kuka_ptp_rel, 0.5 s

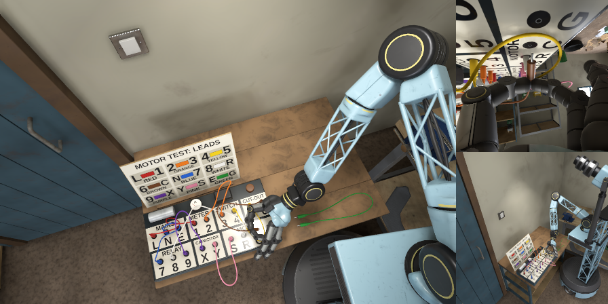R joints 0 64 38 137 -63 -24 -113, 274 444 110, -33 76 -57, -94 -29 15, 0, tips 0 -13 159, 30 94 176, 0 7 161, -30 95 176. Torso joints 522. Camera 108 483 1172, 42 0 -91, -14 -99 -6

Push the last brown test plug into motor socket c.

PTP_REL {A1 0.99, A2 -2.84, A3 2.23, A4 1.56, A5 0.00, A6 0.87, A7 2.27}
